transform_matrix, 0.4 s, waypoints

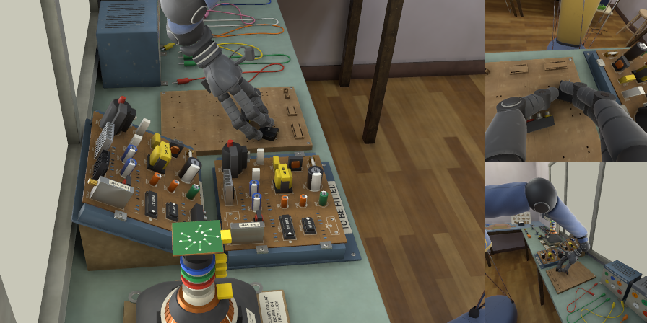R 736 -139 800, -66 14 -74, 2 99 16, 13, tips 0 -25 175, 15 -1 174, -15 22 177. Base. Camera 623 946 1591, 11 -76 -64, -99 -16 3
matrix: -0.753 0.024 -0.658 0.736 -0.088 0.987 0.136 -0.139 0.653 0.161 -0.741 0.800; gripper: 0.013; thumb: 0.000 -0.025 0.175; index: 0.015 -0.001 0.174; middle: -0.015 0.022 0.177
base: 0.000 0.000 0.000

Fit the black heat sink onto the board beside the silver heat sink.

matrix: -0.752 0.023 -0.659 0.736 -0.088 0.987 0.135 -0.139 0.653 0.159 -0.740 0.804; gripper: 0.000; thumb: 0.000 -0.015 0.172; middle: -0.015 0.009 0.174
